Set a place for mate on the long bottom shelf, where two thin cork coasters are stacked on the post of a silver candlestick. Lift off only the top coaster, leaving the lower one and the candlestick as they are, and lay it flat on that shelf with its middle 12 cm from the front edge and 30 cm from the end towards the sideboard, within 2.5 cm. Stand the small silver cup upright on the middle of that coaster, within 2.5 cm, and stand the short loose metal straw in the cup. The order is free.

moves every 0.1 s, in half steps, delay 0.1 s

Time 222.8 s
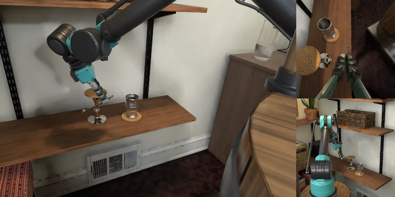C527 R463590428542587528529516406004

R572452537506476468500
R565456545506476468500
R561460550508476468500
R554464556508476468500
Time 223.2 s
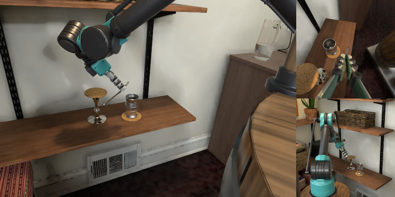C527 R478580437554575539548511413004

R548466561508478468500
R539470569506478468500
R531476576506476468500
R524482584508476468500
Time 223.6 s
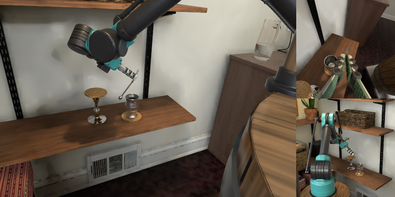C527 R487574451561560552564502423004

R516486583508478470500
R509490567506482478500
R505494546505488486500
R502496522503492492500
